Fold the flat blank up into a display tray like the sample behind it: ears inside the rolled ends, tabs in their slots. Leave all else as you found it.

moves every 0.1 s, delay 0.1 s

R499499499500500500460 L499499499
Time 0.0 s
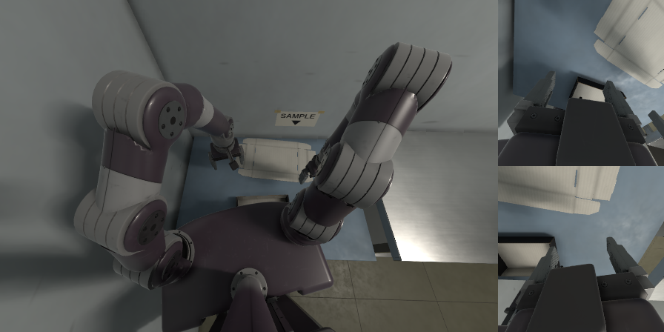C563 R567673326500600500597500524094e559547313 L480658335500600500597500522094e464546295

R490499500500495500460 L496501503
R474499503500487500460e482500503 L490504509
R460499505500479500460 L485507514
R452499506500474500460 L482508517
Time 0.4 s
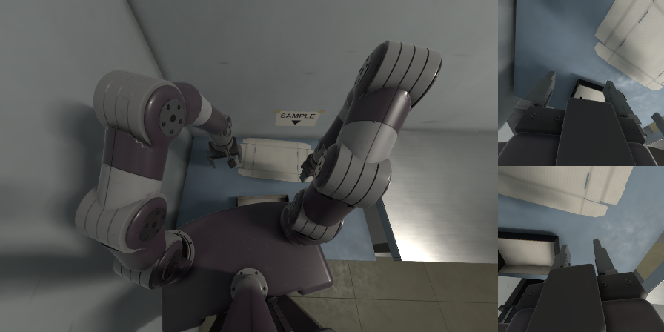C563 R557673327500600500592500540015e552546314 L477659339500600500597500522094e462547298

R448498507500472500485 L482508520
R446499507500472500500 L481509521
R446499508500471500500 L480509521
R445499508500471501500 L479510521
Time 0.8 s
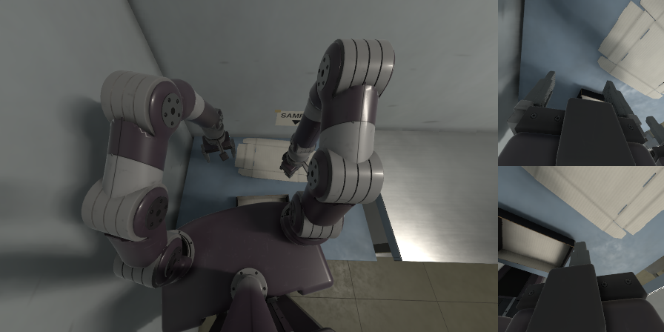C563 R536672331501600500569499572000e536546316 L469663348500600500597500522094e459552305

R444499506500471501500 L480510521
R444499507500471501500 L481509521
R445499507500470501500 L482508520501499500500
R445499507500470502500 L483507518
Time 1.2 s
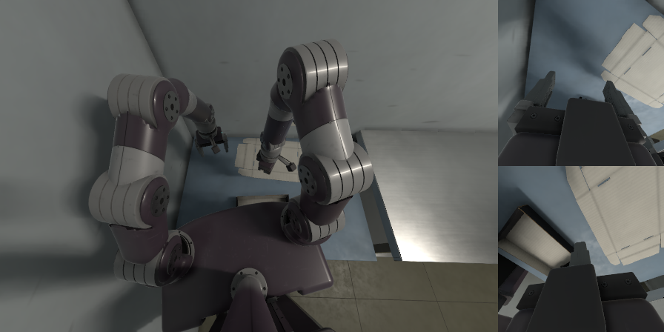C563 R514672334502600500533499594000e521547315 L462667357500600500597500523094e455558311

R447499507500472502500 L485507516
R450498507500474502500 L487506514
R456498506500477501500 L488506512
R462499505500480501500 L490504511
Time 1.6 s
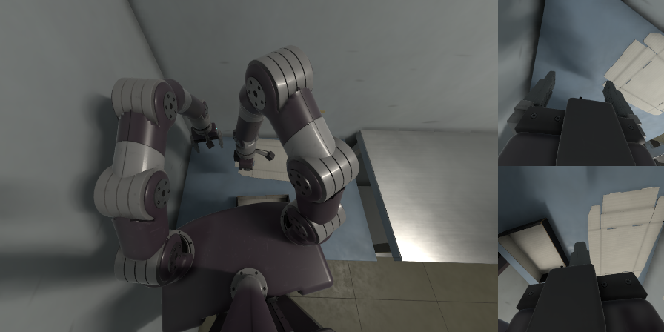C563 R494672337501600500496500600000e510550314 L456670363500600500597500523094e452562315

R469499504500484501500 L492503509
R476499503499487501500 L493503508
R485499502499491501500 L495502505
R493499501500496501500
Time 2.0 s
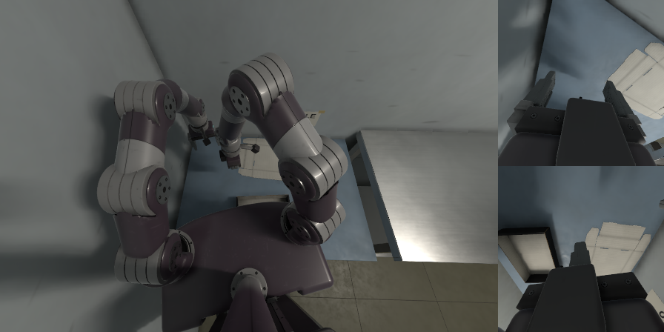C563 R483672339501600500477500597000e505552314 L453672367500600500597500523094e450565317

hold
hold
hold
hold
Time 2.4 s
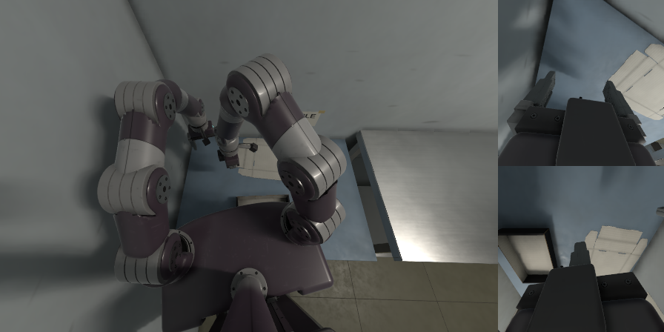C563 R483672339500600500477500597000e504552314 L452672367500600500597500523094e450565317

hold
R501499498 L500498499
hold
hold
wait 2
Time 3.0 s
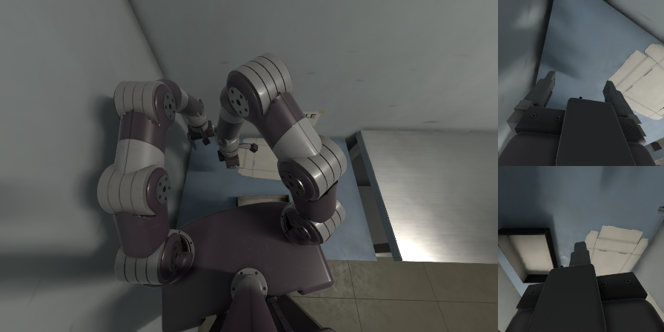C563 R483672339500600500477500597000e504552314 L452672367500600500597500523094e450565317

R500502500 L501502499
R501509499e501511500 L501509499e500510502
R501518499e501520499 L501518499e500519502
R500523499e501525499 L500524499e500525501
R500523500e500525500 L500524499e500526501
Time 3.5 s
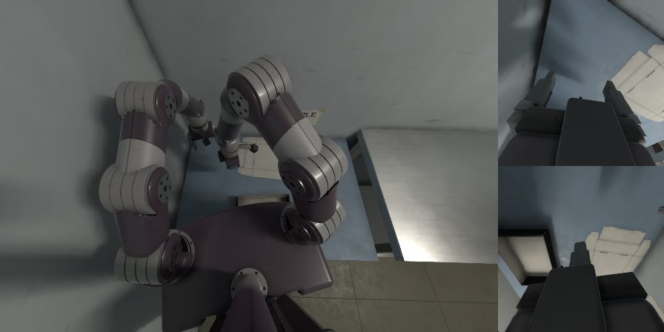C563 R483673339500600500477500597000e504554314 L453672367500600500597500523094e450566318

R500521499e501522500 L500521499e500523500
R500514499e501516500 L500513499e500516501
Le500507501
L501500499
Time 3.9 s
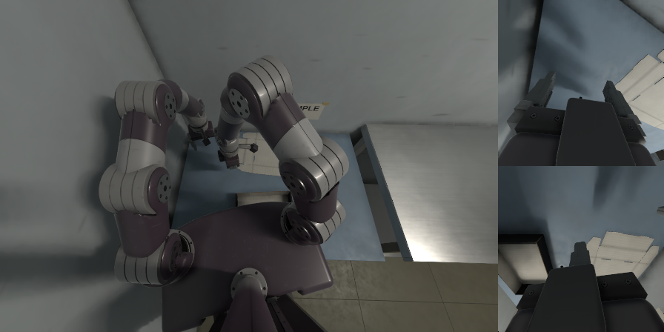C563 R483672339500600500477500597000e505553313 L453672367500600500597500523094e450565318

hold
hold
hold
B500499498
B498494488
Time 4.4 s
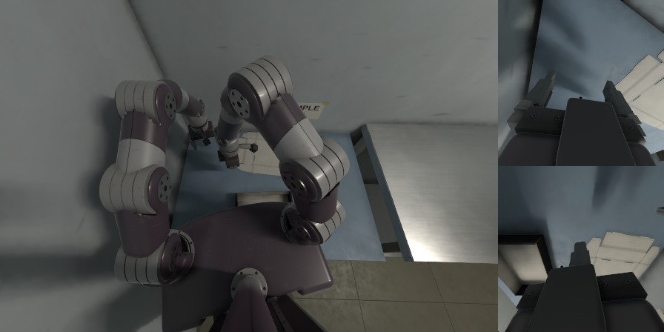C563 R483672339500600500477500597000e505553313 L453672367500600500597500523094e450565318

B495486472
B492478455
B490471442
B489467434
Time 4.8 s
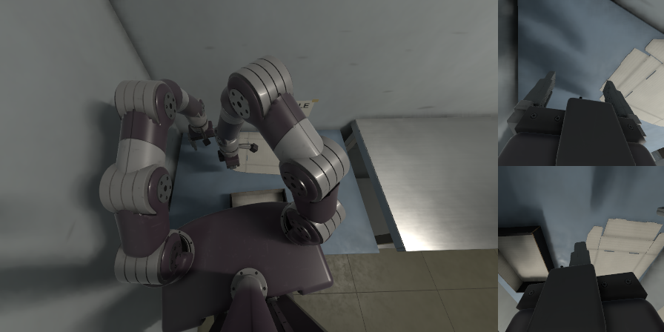C563 R484672339501600500477500597000e510553313 L454672367500600500597500523094e455565319

L501499499 B488466431
B488468434
B490473444
B492479457
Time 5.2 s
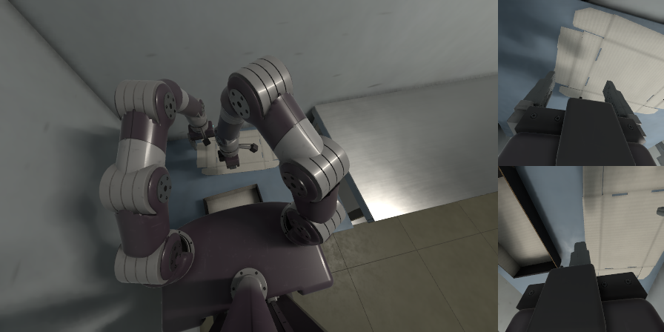C563 R483672339500600500477500597000e506553312 L452672367500600500597500523094e452565318

B496487473
hold
hold
hold
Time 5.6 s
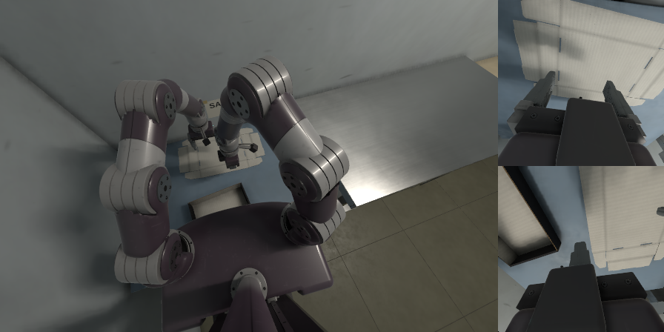C563 R482672339500600500477500597000e503553313 L452672367500600500597500523094e449565318

hold
hold
hold
hold
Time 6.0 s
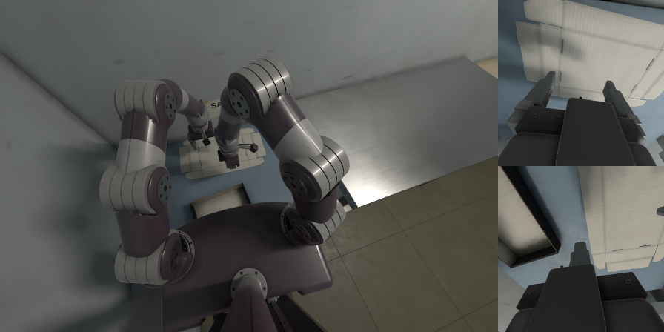C563 R483672339500600500477500597000e505553313 L453672367500600500597500523094e450565318

hold
R499511500499500499500 L499511499
R498523500 L499523499
R498531501499499499500 L499530499
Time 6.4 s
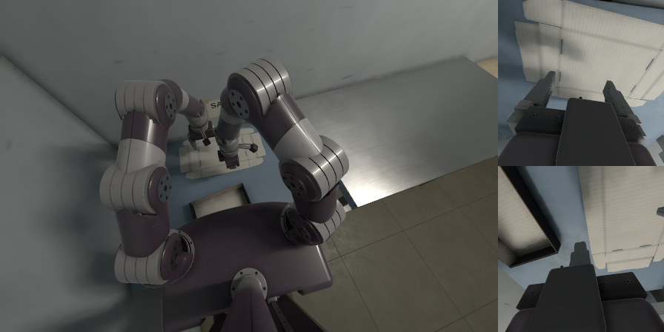C563 R483676339501600499477501597000e502557316 L452676367500600500597500523094e450568320

R498531502499499499500 L499530499500501500500
R499529500499499499500 L499528499
R499525499 L500524499
R499519499500500500500 L500518499
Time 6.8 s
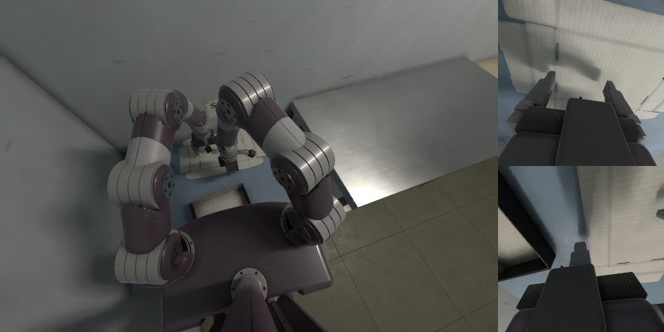C563 R482689339503600497476503597000e498567321 L452688367500600500597500522094e450577323

R500513499 L500513499
R501507499 L500508499
hold
hold
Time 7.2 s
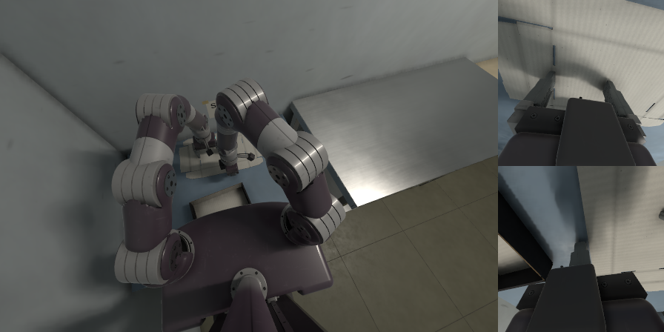C562 R481693341502600498476503597000e496569324 L452691368500600501597500522094e450579326

R499502504
R498500508 L500509499
R498500509
R500499506
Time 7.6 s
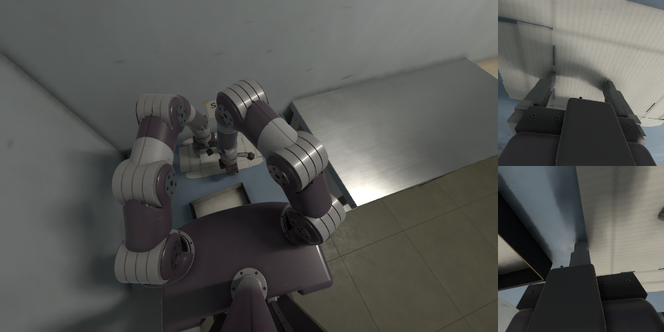C562 R481692342503600497475504597000e496570324 L452691368500600500597500522094e450579326

R499495505
R499490505
R498486506
R498486507
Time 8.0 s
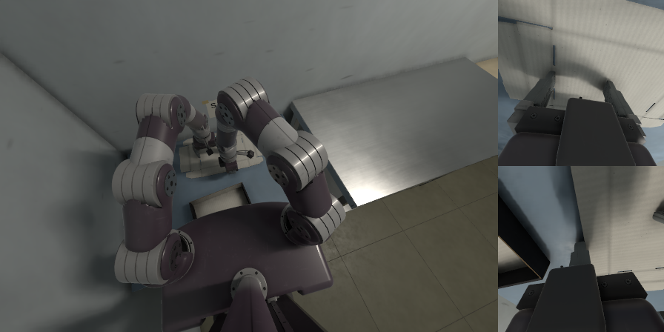C562 R481690343503600496476504597000e497568324 L452691368500600501597500523094e450579325

R498488508
R498490507
R499495498
R502501490
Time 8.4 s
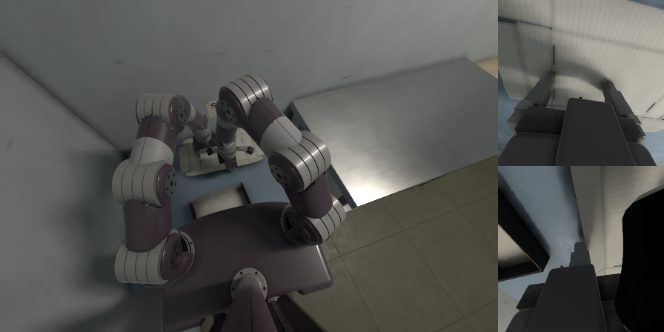C562 R481687344503600496476504597000e498565323 L452691368500600501597500523094e450579325

R503511489
R501517496
R499513503
R498503508
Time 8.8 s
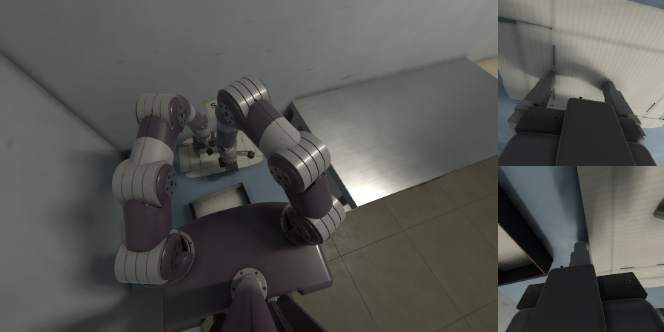C562 R481692341503600497476504597000e497569323 L452691368500600501597500523094e450579325

R498492508
R498486506
R498485507
R498487509
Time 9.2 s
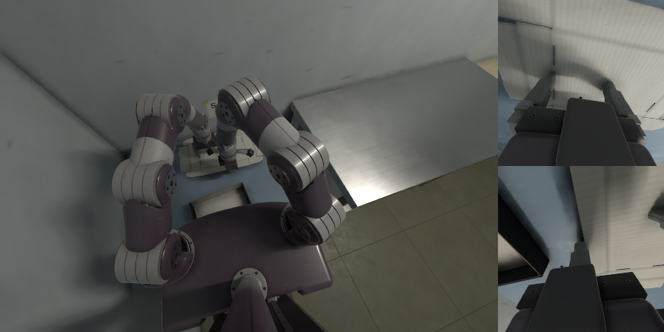C562 R481688344503600497476504597000e498567323 L452691368500600501597500523094e450579325

R498489510
R499490512
R501493514501500502500
R504495517502500502500
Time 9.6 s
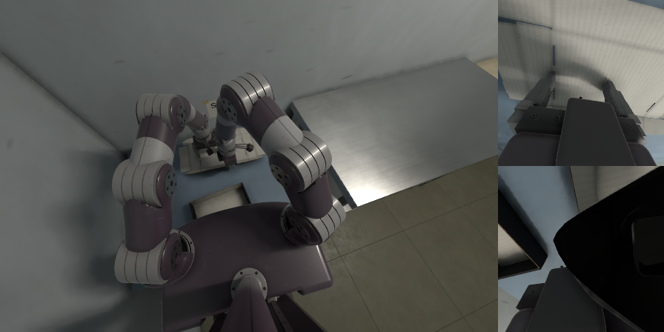C562 R480684347503600497475504597000e500565324 L452691369500600501597500523093e450579325

R508499522503501502500
R509501525503501501500
R509505525
R507508523
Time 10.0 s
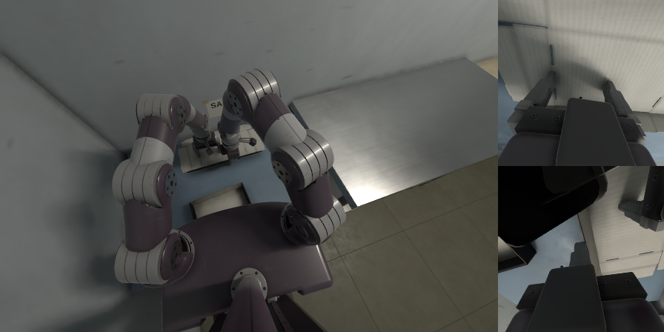C562 R483684356500600499476501597000e503566328 L452691369500600501597500523094e450579325

R503511519501500500500
R500512514
R500509507
R500505502
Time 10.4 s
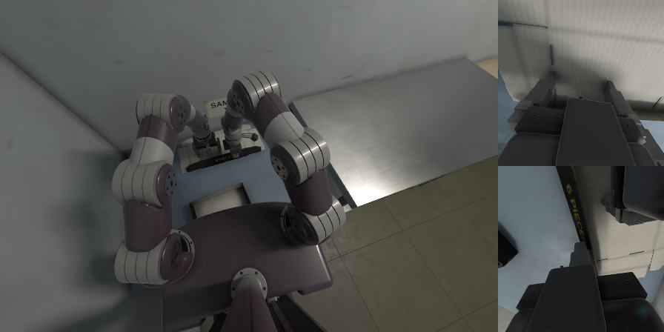C562 R484688362500600500475500597000e504571331 L452691369500600501597500523094e450579325

hold
hold
R503496499500498500500
R504491499500495500500
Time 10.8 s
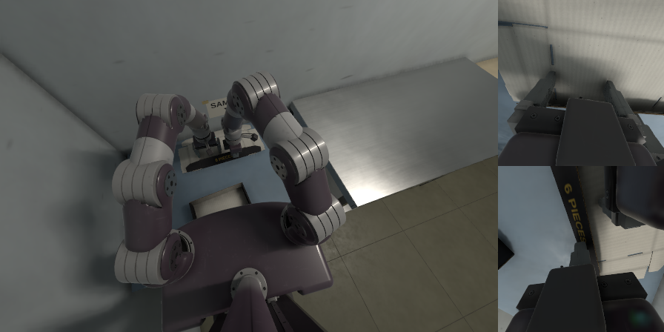C562 R484688362500600500475500597000e504570331 L452691369500600501597500523094e450579325

R502497504
R498507508
R498508507
hold
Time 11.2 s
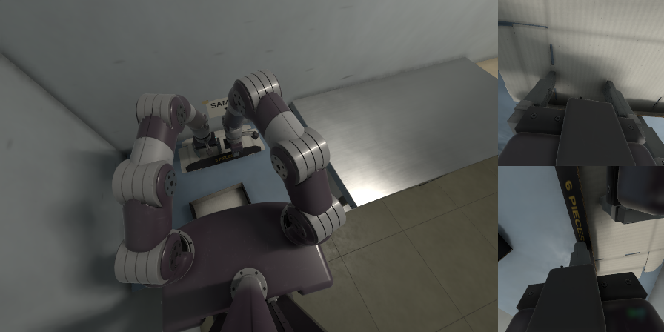C562 R484688364499600500471500596000e504571332 L452691369500600501597500523094e450579325

hold
hold
hold
hold
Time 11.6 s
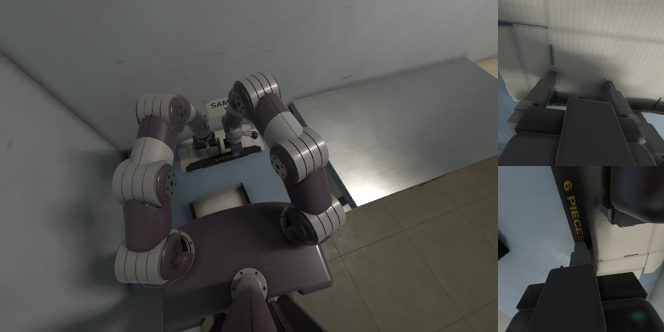C562 R484688364499600500471500596000e504571332 L452691369500600501597500523094e450579325

R500502501
hold
hold
hold
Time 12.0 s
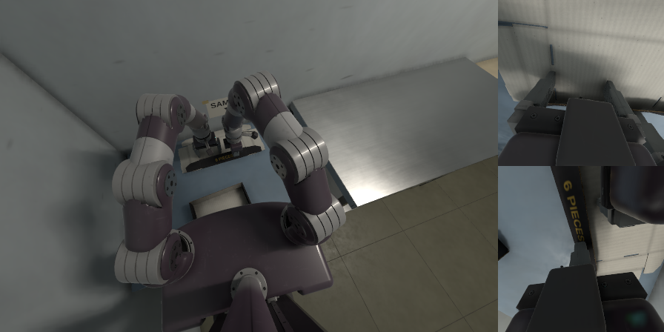C562 R484688364499600500471500596000e504571332 L452691369500600501597500523094e450579325

hold
hold
hold
hold
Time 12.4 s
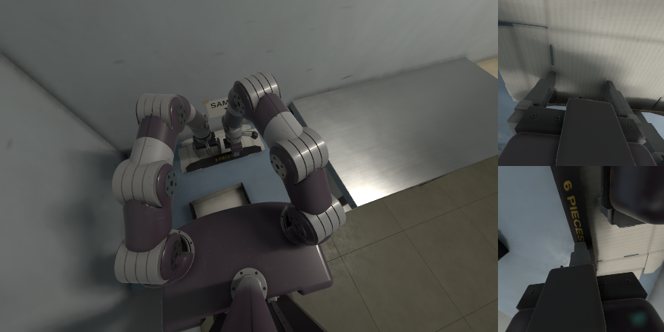C562 R484688364499600500471500596000e504571332 L452691369500600501597500523094e450579325

R502494503500497499500
R502485506500495499500
R498479514500496500500 L500508496
R493479522 L501506495
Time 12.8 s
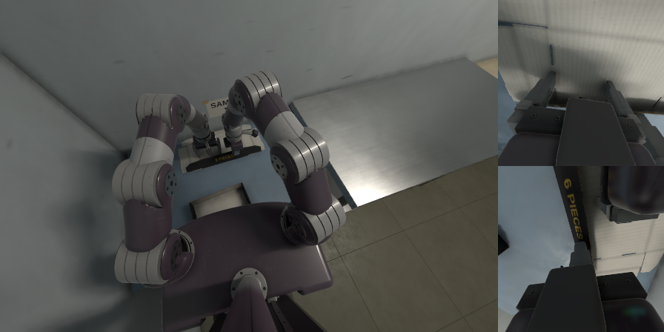C562 R485684366500600500467500594000e505569331 L452691368500600501597500523094e450579325

R491486526 L502505492
R490493528501501500500 L503505488
R491497525 L505505481499502500500
R491499520501502500500 L507505476
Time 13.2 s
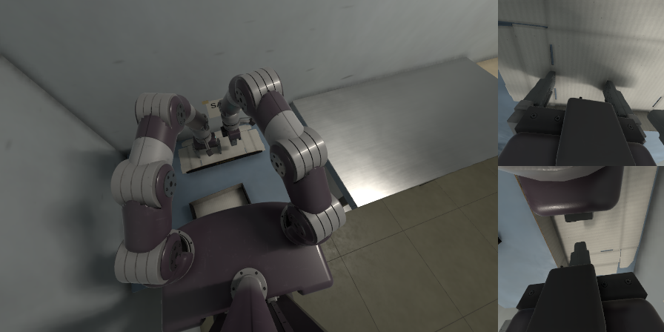C563 R481680376500600500467500594000e505572334 L452691366500600501597500522094e451577323

R490500515501502501500 L508505473499503500500
R488501512501503501500 L508505471499503500500
R487502510501503501500 L507505471499503500500
R488502508502502501500 L507505473
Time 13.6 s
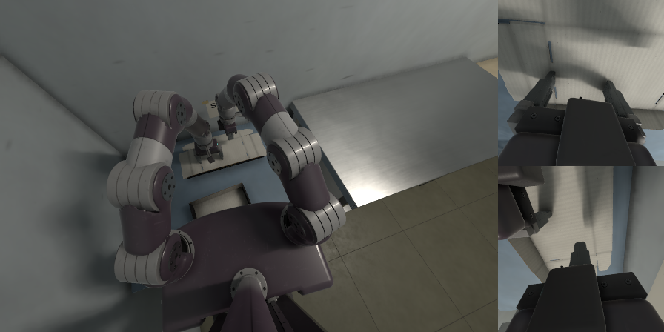C563 R477680383500600500471500596000e503577336 L455691357500600501598500519094e453573320

R489502508502501501500 L506505476499502500500
R490502508502501501500 L505505480
R491501509 L504507485499501501500
R493501508501501500500 L502510490498501502500
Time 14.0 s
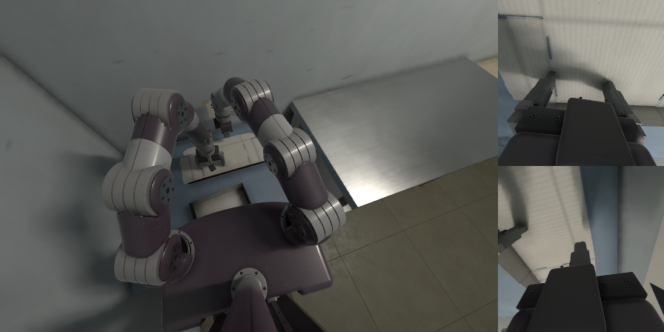C563 R472681387499600503473497596000e501581337 L458691350500600501599500517094e455570318

R496500505 L501510492
hold
hold
hold
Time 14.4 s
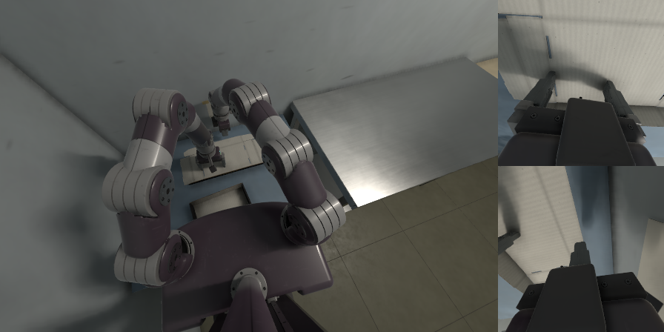C563 R471681389499600503473497596000e501583338 L458691350499600501599500516094e455570319

R498502500500498501500 L501508491
R495505501500496501500 L502505490
R496507501500496500500 L502505487
R498508500 L502505485
R500511499 L503505483
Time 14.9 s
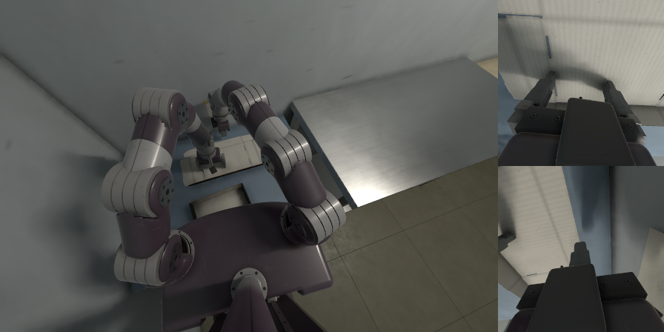C563 R469684389498600503469497595000e500586338 L459691347500600501599500516094e455569317

R501513499 L503505484
R501514499 L501505491
R501514499 L499506496
R500512500 L499508499
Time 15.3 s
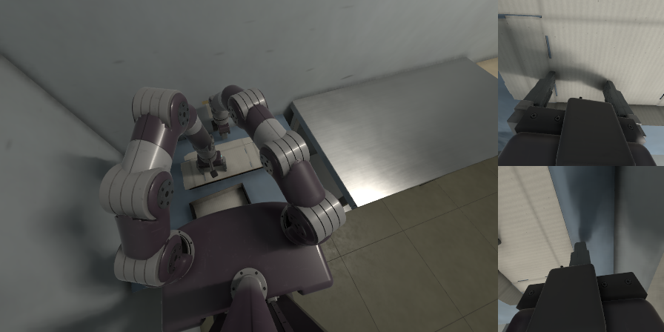C563 R470690389498600503469497595000e499590339 L460691344500600501599500516094e456569317

R500510500 L498509499
L498510499
R500502500
hold
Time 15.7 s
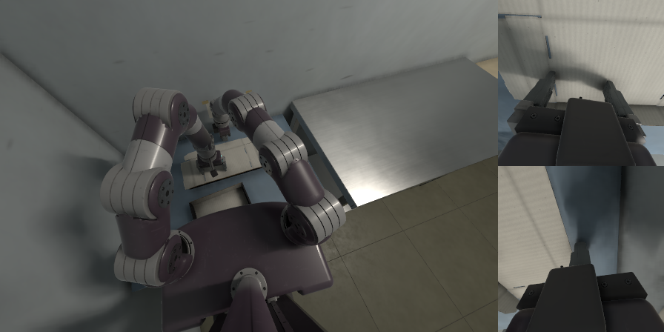C562 R469693390498600503469496595000e499593341 L459691345500600500599500516094e456569318

hold
R501500495
R502500490500499500500
R502500490
